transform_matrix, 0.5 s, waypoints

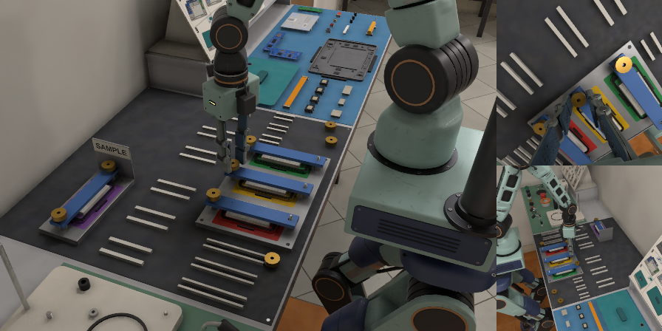R 368 -1 850, 0 0 -100, -39 -92 0, 30. Base. Camera 22 748 1477, 30 -73 -62, -92 -38 0
matrix: 0.919 -0.393 -0.004 0.368 -0.393 -0.919 0.002 -0.001 -0.004 0.000 -1.000 0.850; gripper: 0.030
base: 0.000 0.000 0.000

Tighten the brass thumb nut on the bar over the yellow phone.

matrix: 0.257 -0.966 0.002 0.369 -0.966 -0.257 -0.003 -0.001 0.003 -0.001 -1.000 0.850; gripper: 0.018
